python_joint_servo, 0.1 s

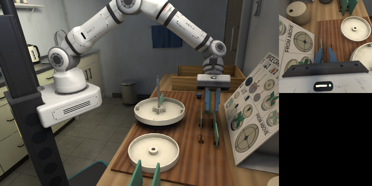R joints 54 54 75 -44 64 -60, 320 -604 123, -55 -31 -78, -51 86 1, 20. Torso joints 528. Base. Camera -226 -860 428, 60 71 -38, 74 -67 -8
arm.servo_j([0.951, 0.945, 1.311, -0.769, 1.112, -1.050])
arm.gripper.move(0.020)
torso.move(0.528)
base.move(0.000, 0.000, 0.000)

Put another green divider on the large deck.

arm.servo_j([0.973, 1.003, 1.238, -0.778, 1.104, -1.073])
